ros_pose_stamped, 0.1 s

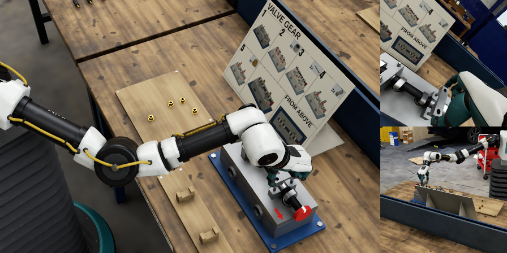R 494 -675 154, 0 -1 -100, 97 -25 0, 46, tips 15 5 125, 15 87 125, 6 45 63, -10 43 56, -22 41 51. Base. Camera -161 -1059 1197, 43 48 -76, 75 -66 0
pose: {position: {x: 0.4945, y: -0.6745, z: 0.1543}, orientation: {x: 0.789, y: 0.614, z: -0.002, w: 0.001}}
gripper: {position: 0.0460}
thumb: {thumb_x: 0.0151, thumb_y: 0.0049, thumb_z: 0.1246}
index: {index_x: 0.0147, index_y: 0.0867, index_z: 0.1254}
middle: {middle_x: 0.0060, middle_y: 0.0449, middle_z: 0.0631}
ring: {ring_x: -0.0099, ring_y: 0.0433, ring_z: 0.0557}
little: {little_x: -0.0218, little_y: 0.0414, little_z: 0.0508}
base: {forward: 0.0000, left: 0.0000, turn_left: 0.000}

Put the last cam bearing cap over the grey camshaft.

pose: {position: {x: 0.4940, y: -0.6741, z: 0.1471}, orientation: {x: 0.788, y: 0.615, z: -0.002, w: 0.001}}
gripper: {position: 0.0305}
thumb: {thumb_x: 0.0159, thumb_y: 0.0185, thumb_z: 0.1245}
index: {index_x: 0.0156, index_y: 0.0734, index_z: 0.1252}
middle: {middle_x: 0.0060, middle_y: 0.0449, middle_z: 0.0630}
ring: {ring_x: -0.0100, ring_y: 0.0427, ring_z: 0.0559}
little: {little_x: -0.0214, little_y: 0.0414, little_z: 0.0508}
base: {forward: -0.0001, left: -0.0001, turn_left: 0.000}
